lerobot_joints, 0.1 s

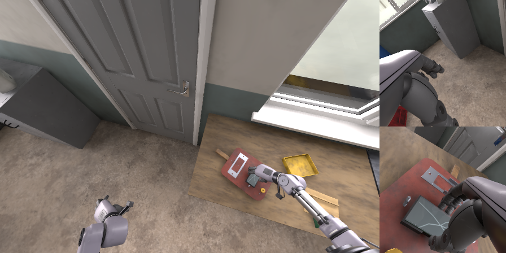R joints -33 41 94 77 -33 -60, 243 -427 46, 1 1 -100, 81 59 2, 48, tips 15 15 124, 23 78 125, 5 78 125, -12 41 59, -27 38 54. L joints -32 26 130 164 75 -107, 294 325 179, 13 2 -99, -61 -79 -9, 96, tips 15 12 123, 26 -105 124, 5 -106 125, -16 -106 122, -40 -102 103. Torso joints 659. Base. Head -15 63. Camera 221 -16 953, 44 -12 -89, -26 -97 0
{"right_j1.pos": -32.9, "right_j2.pos": 40.6, "right_j3.pos": 94.2, "right_j4.pos": 76.7, "right_j5.pos": -33.0, "right_j6.pos": -60.0, "right_grip.pos": 50, "right_thumb_x.pos": 14.6, "right_thumb_y.pos": 15.1, "right_thumb_z.pos": 124.0, "right_index_x.pos": 23.3, "right_index_y.pos": 77.8, "right_index_z.pos": 125.4, "right_middle_x.pos": 5.0, "right_middle_y.pos": 77.8, "right_middle_z.pos": 125.0, "right_ring_x.pos": -11.5, "right_ring_y.pos": 41.0, "right_ring_z.pos": 59.2, "right_little_x.pos": -27.3, "right_little_y.pos": 38.4, "right_little_z.pos": 54.2, "left_j1.pos": -31.7, "left_j2.pos": 25.9, "left_j3.pos": 129.6, "left_j4.pos": 163.9, "left_j5.pos": 75.4, "left_j6.pos": -106.8, "left_grip.pos": 100, "left_thumb_x.pos": 15.0, "left_thumb_y.pos": 12.0, "left_thumb_z.pos": 123.1, "left_index_x.pos": 25.9, "left_index_y.pos": -105.4, "left_index_z.pos": 124.4, "left_middle_x.pos": 5.0, "left_middle_y.pos": -106.2, "left_middle_z.pos": 125.3, "left_ring_x.pos": -16.1, "left_ring_y.pos": -106.4, "left_ring_z.pos": 121.7, "left_little_x.pos": -39.7, "left_little_y.pos": -102.0, "left_little_z.pos": 103.2, "t1.pos": 659.3, "forward.pos": 0.0, "left.pos": 0.0, "turn_left.pos": 0.0, "pan.pos": -14.9, "tilt.pos": 62.9}

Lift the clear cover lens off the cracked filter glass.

{"right_j1.pos": -34.2, "right_j2.pos": 41.9, "right_j3.pos": 96.2, "right_j4.pos": 76.1, "right_j5.pos": -32.2, "right_j6.pos": -57.8, "right_grip.pos": 34, "right_thumb_x.pos": 14.8, "right_thumb_y.pos": 20.4, "right_thumb_z.pos": 123.5, "right_index_x.pos": 23.3, "right_index_y.pos": 76.0, "right_index_z.pos": 125.4, "right_middle_x.pos": 5.0, "right_middle_y.pos": 75.5, "right_middle_z.pos": 124.4, "right_ring_x.pos": -11.4, "right_ring_y.pos": 40.6, "right_ring_z.pos": 59.7, "right_little_x.pos": -27.1, "right_little_y.pos": 38.0, "right_little_z.pos": 54.6, "left_j1.pos": -31.7, "left_j2.pos": 25.9, "left_j3.pos": 129.6, "left_j4.pos": 163.9, "left_j5.pos": 75.4, "left_j6.pos": -106.8, "left_grip.pos": 100, "left_thumb_x.pos": 15.0, "left_thumb_y.pos": 11.9, "left_thumb_z.pos": 123.1, "left_index_x.pos": 25.9, "left_index_y.pos": -105.4, "left_index_z.pos": 124.4, "left_middle_x.pos": 5.0, "left_middle_y.pos": -106.2, "left_middle_z.pos": 125.3, "left_ring_x.pos": -16.1, "left_ring_y.pos": -106.4, "left_ring_z.pos": 121.7, "left_little_x.pos": -39.7, "left_little_y.pos": -102.0, "left_little_z.pos": 103.2, "t1.pos": 659.3, "forward.pos": -0.1, "left.pos": -0.1, "turn_left.pos": 0.0, "pan.pos": -14.9, "tilt.pos": 62.9}
